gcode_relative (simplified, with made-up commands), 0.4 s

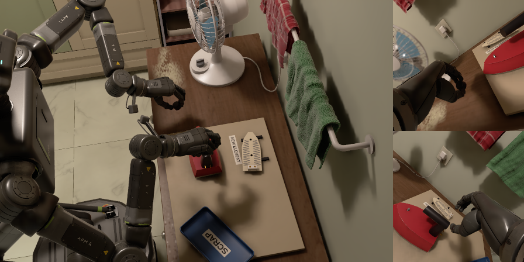R 520 -70 164, 40 7 -91, 90 18 41, 41, tips 15 18 124, 24 73 125, 6 74 125, -10 40 66, -22 39 60. L 460 179 85, 34 1 -94, -94 -5 -34, 20, tips 15 -29 124, 24 -64 125, 6 -65 125, -10 -43 57, -22 -41 52. Camera 422 -836 1343, 6 58 -82, 98 -19 -6

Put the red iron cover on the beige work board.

T1 G91 G1 X-1.2 Y37.6 Z-5.5 A0.7 B-0.8 C-7.5 S38.2
T1 M100 (thumb) 0.2 0.4 -0.5
T1 M100 (index) -0.3 0.3 -0.2
T1 M100 (middle) 0.0 0.1 0.0
T1 M100 (ring) -0.1 0.0 -1.1
T1 M100 (little) 0.8 0.0 0.1
T2 G91 G1 X-4.9 Y8.0 Z-9.1 A0.5 B-1.4 C-1.5 S5.3
T2 M100 (thumb) 0.8 -6.2 -2.1
T2 M100 (index) 0.0 2.0 -0.4
T2 M100 (middle) 0.0 2.9 -0.2
T2 M100 (ring) 0.0 -0.1 -0.2
T2 M100 (little) 0.6 -0.1 -0.4
